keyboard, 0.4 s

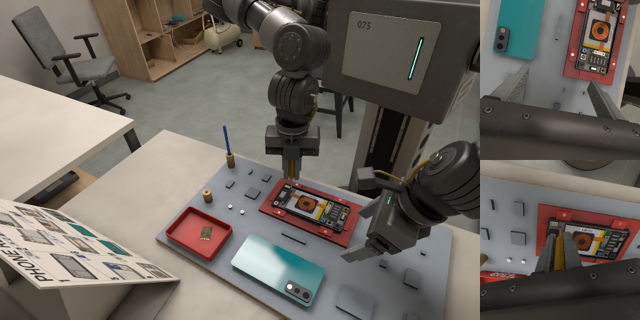R 74 464 476, 0 100 -1, 98 0 -18, 14. L 169 452 296, -38 88 27, 55 -1 84, 94. Camera 552, -7 65 76, 99 10 0

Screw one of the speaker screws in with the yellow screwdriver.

R> d2 s1 e51 x13
